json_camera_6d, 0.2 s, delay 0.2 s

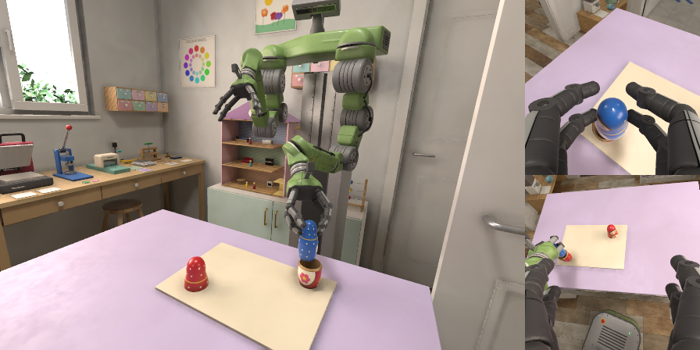R -84 -210 836, -17 88 -45, -92 2 38, 126, tips 18 -74 147, 18 74 147, -18 74 147, -18 -74 147. L 116 124 605, 4 78 -62, -100 -1 -8, 29, tips 18 22 147, 18 -22 147, -18 -24 147, -18 24 147. Base. Camera 426, 4 -97 -24
{"right": {"position": [-0.084, -0.210, 0.836], "rotation": [-0.343, -0.476, -0.810, -0.924, 0.015, 0.382], "gripper": 0.126, "thumb": [0.018, -0.074, 0.147], "index": [0.018, 0.074, 0.147], "middle": [-0.018, 0.074, 0.147], "ring": [-0.018, -0.074, 0.147]}, "left": {"position": [0.116, 0.124, 0.605], "rotation": [0.070, -0.619, -0.782, -0.997, -0.014, -0.079], "gripper": 0.029, "thumb": [0.018, 0.022, 0.147], "index": [0.018, -0.022, 0.147], "middle": [-0.018, -0.024, 0.147], "ring": [-0.018, 0.024, 0.147]}, "base": [0.000, 0.000, 0.000]}

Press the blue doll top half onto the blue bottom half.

{"right": {"position": [-0.085, -0.210, 0.836], "rotation": [-0.343, -0.476, -0.810, -0.924, 0.015, 0.382], "gripper": 0.126, "thumb": [0.018, -0.074, 0.147], "index": [0.018, 0.074, 0.147], "middle": [-0.018, 0.074, 0.147], "ring": [-0.018, -0.074, 0.147]}, "left": {"position": [0.125, 0.126, 0.601], "rotation": [0.082, -0.618, -0.782, -0.995, -0.012, -0.095], "gripper": 0.029, "thumb": [0.018, 0.022, 0.147], "index": [0.018, -0.023, 0.147], "middle": [-0.018, -0.004, 0.140], "ring": [-0.018, 0.006, 0.140]}, "base": [0.000, 0.000, 0.000]}
